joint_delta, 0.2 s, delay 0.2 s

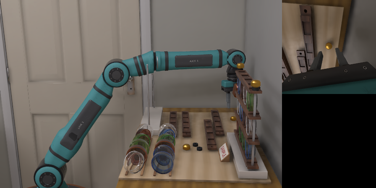R joints -21 31 59 0 90 83, 898 322 86, 1 0 -100, 88 48 0, 42. Camera 1047 -1423 560, -32 92 -23, 95 33 -3

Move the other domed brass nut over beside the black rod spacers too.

R500498555500448500500
